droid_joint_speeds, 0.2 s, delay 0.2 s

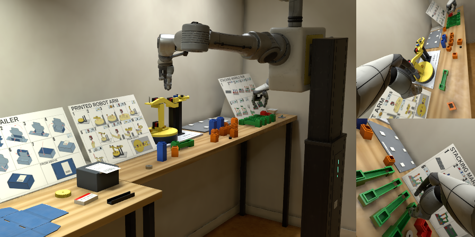R joints -3 88 -32 104 56 -20 12, 504 -615 105, 7 -19 -98, 94 33 0, 23, tips 14 23 134, 16 78 135, 7 47 80, -11 44 71. L joints 48 92 -48 131 91 -47 5, 532 314 322, 0 0 -100, -67 74 0, 20, tips 16 -32 134, 25 -68 135, 7 -69 135, -11 -44 71. Torso joints 814. Base. Camera -759 2057 604, 57 -80 -20, -82 -58 0

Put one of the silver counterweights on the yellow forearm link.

[0.53, 0.07, -0.71, -0.47, 1.39, 0.29, -1.31, 0.77, 0.000, 0.000, 0.000, 0.000, 0.000, 0.000, 0.000, 0.000, 0.000, 0.000, 0.000, 0.000, 0.00, 0.00, 0.00, 0.00, 0.00, 0.00, 0.00, 0.81, 0.000, 0.000, 0.000, 0.000, 0.000, 0.000, 0.000, 0.000, 0.000, 0.000, 0.000, 0.000, 0.000, 0.000, 0.000, 0.00]
